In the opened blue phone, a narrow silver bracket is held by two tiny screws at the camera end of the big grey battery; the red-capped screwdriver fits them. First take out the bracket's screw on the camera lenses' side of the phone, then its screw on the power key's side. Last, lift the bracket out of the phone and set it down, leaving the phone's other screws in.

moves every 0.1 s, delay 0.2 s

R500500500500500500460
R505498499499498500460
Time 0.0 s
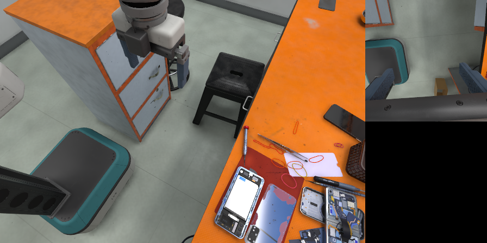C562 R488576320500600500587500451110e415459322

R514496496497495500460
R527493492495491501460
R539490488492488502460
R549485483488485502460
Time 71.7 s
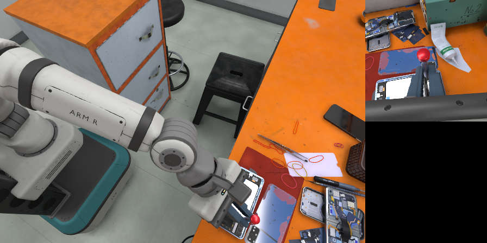C562 R534608249558566451435500424008e414546306

R500502499499543499500
R501503500500540500500
R500502500500532500500
R499502501500527500500
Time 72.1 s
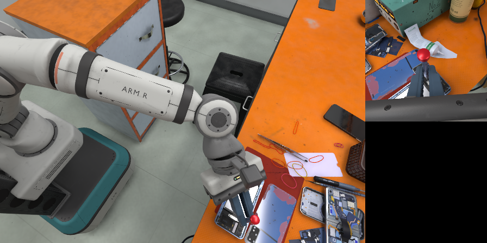C562 R534609249521565427404500473008e433562310

R499503501500517500500
R499502501500507500500
hold
hold
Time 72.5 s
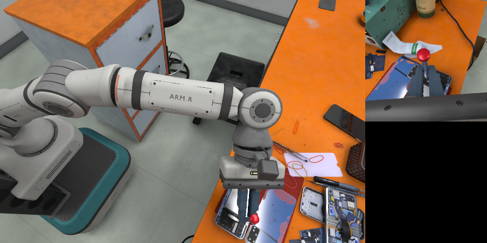C562 R534610250497565424400500504008e443577309

hold
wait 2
R500503499
R500505499
R500504499499496500500
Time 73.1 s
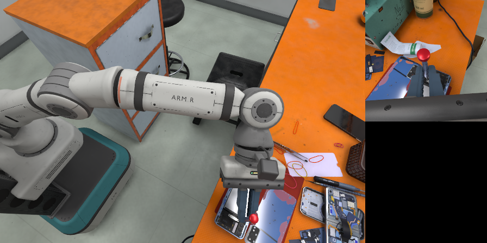C562 R533610250497565424400500505008e443578309

R500503500500492500500
R499503500500490501500
R499503500501489501500
R499503500501488501500
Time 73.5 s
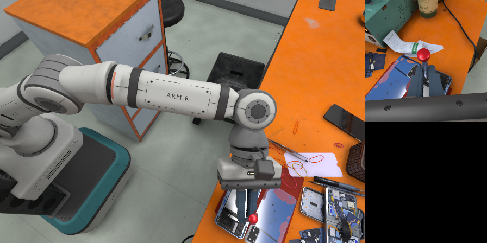C562 R533610250504564424400501496008e439570310

R499503500501488501500
R500503500501487501500
R500503500501486501500
R500503500501485501500
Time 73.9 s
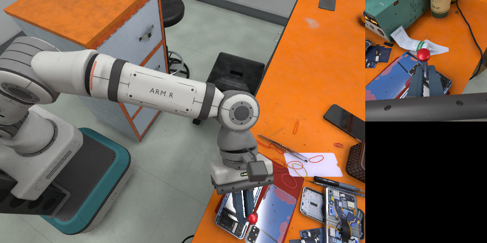C562 R533610250517564425402500478008e432561310

R500502500501484501500
R500502499501482501500
R500502499501481500500
R499502499501481500500
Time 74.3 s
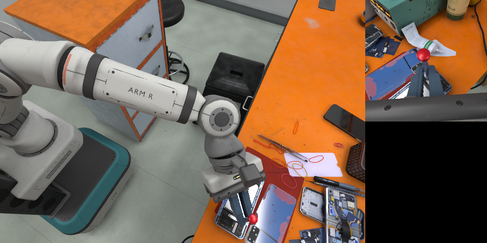C562 R533610249531565430409500460008e426555309

R500502499500480501500
R500502500500481501500
R500502500500482501500
R500502500500483501500
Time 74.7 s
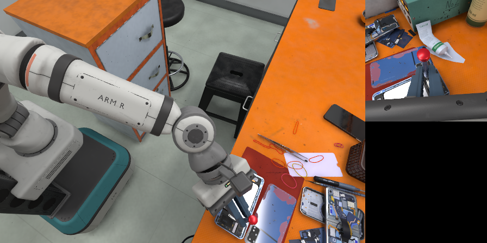C562 R533610249549565442423500436008e418548307

R500502499501484501500
R501502499501486501500
R501502499500488501500
R500502500499489500500
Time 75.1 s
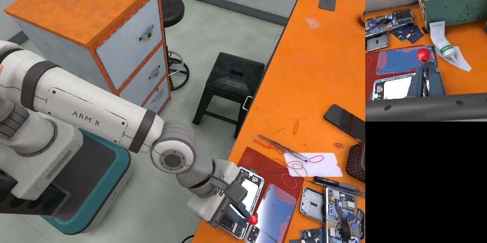C562 R533610249561565455441501420008e413545305

R500502500500489500500
R500502499500489501500
R501502499500489501500
R501502500500490501500
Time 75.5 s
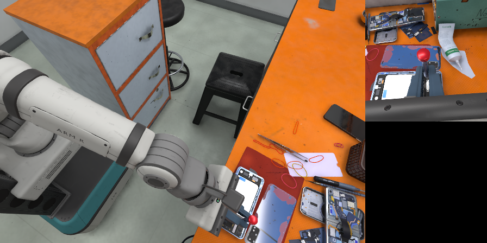C562 R534610249568565466454500411008e411544303

R500502500500490501500
R500502500500489501500
R500503500500489500500
R501503500500488500500
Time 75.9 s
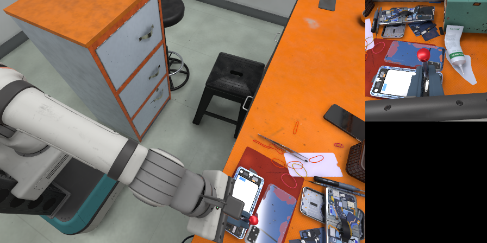C562 R534610249573565477470500405008e410544300

R501503499500488501500
R501503499500487501500
R501503499500485501500
R500503500500483501500
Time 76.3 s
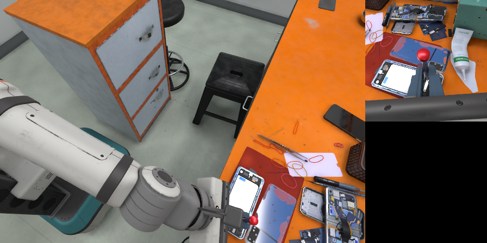C562 R534610249575565488485500401008e410545297

R501503500500482501500
R500502500500481501500
R500503500500480501500
R500503500500480500500
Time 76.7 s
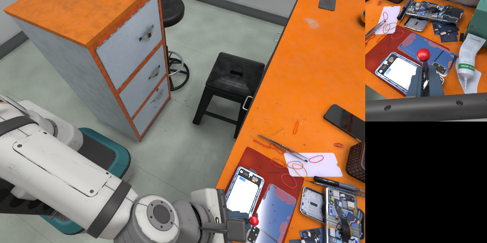C562 R534610249576565507509500400008e411548292

R501503500500481500500
R501503500500482501500
R501503500500483501500
R501503500500484500500
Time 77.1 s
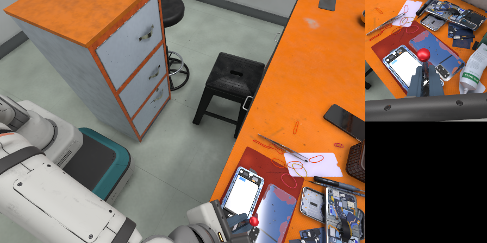C562 R534610249571565527535500406008e415554285

R501503501499485500500
R501503501499486500500
R500503501500487500500
R500503500500488500500
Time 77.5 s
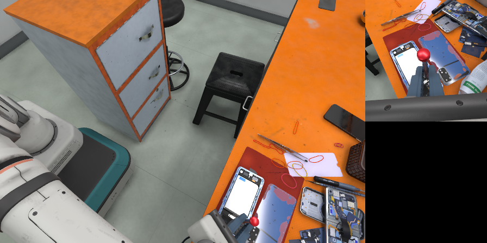C562 R534610249564565542555500417008e420563279

R501503500500489501500
R501503501500490501500
R501502501500490500500
hold
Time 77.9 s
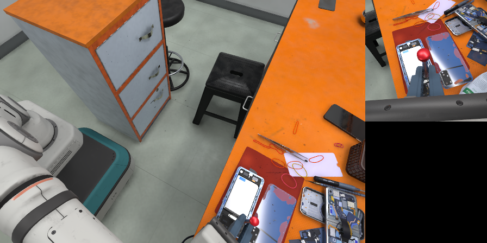C562 R534610249555565553569500428008e426575273

hold
hold
R501500500
R501497500500501501500
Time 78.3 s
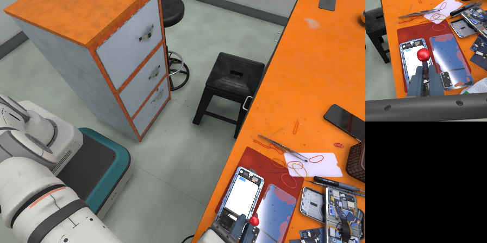C562 R534610249552565556573500432008e428579271

R501496501500509500500
R500495501500519500500
R498496501500525500500
R499498500499532500500
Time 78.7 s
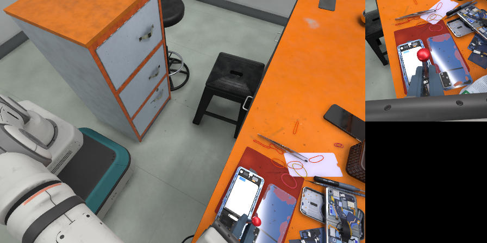C562 R534609249557564551567500426008e427576273

R499498500499540500500
R498497501499541500500
R499499500500537501500
R500500499500532501500
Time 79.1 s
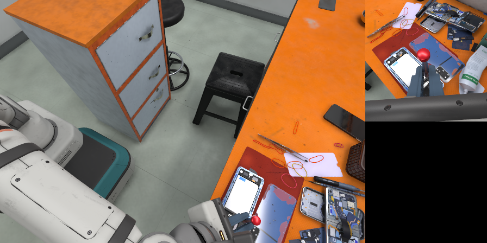C562 R534608249574565518524500403008e415554286

R500499499499529500500
R500499500499525499500
R500499501500521499500
R500499500500519500500
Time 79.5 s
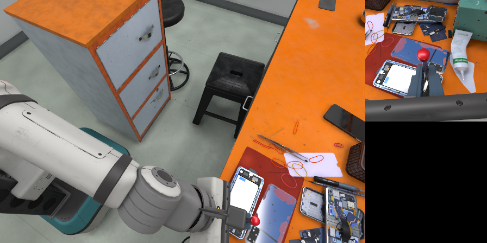C562 R534608249574565484479500402008e409545297

R500500500500519500500
R500500500500520500500
R500500500501522500500
R500500498500526500500
